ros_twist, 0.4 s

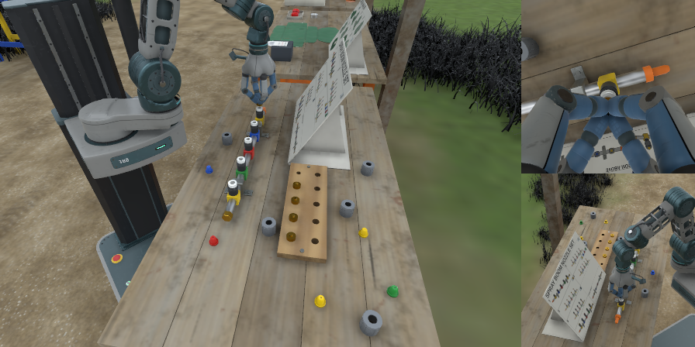R 183 465 117, 0 -1 -100, 33 94 -1, 4, tips 0 -11 154, 11 0 154, 0 12 154, -12 0 154. Base. Camera 943 -108 588, -61 46 -65, 61 79 -2

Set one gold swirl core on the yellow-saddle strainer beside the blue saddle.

twist: {linear: {x: -0.001, y: 0.000, z: -0.031}, angular: {x: 0.00, y: 0.00, z: 0.00}}
gripper: {position: 0.000}
thumb: {thumb_x: 0.000, thumb_y: 0.000, thumb_z: 0.000}
index: {index_x: 0.000, index_y: 0.000, index_z: 0.000}
middle: {middle_x: 0.000, middle_y: 0.000, middle_z: 0.000}
ring: {ring_x: 0.000, ring_y: 0.000, ring_z: 0.000}
cmd_vel: {linear: {x: 0.000, y: 0.000}, angular: {z: 0.000}}
